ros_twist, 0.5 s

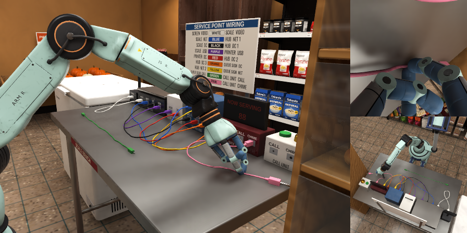R 563 -318 811, 19 -56 -81, 25 -77 59, 14, tips 0 28 102, 4 5 146, -8 5 145. Base. Camera 31 -738 1153, 57 77 -28, 81 -59 1

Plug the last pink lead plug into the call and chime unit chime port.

twist: {linear: {x: -0.050, y: 0.024, z: 0.001}, angular: {x: 0.00, y: -0.01, z: 0.31}}
gripper: {position: 0.010}
thumb: {thumb_x: 0.000, thumb_y: -0.002, thumb_z: -0.002}
index: {index_x: 0.013, index_y: -0.001, index_z: 0.002}
middle: {middle_x: 0.007, middle_y: -0.001, middle_z: 0.000}
cmd_vel: {linear: {x: 0.000, y: 0.000}, angular: {z: 0.000}}
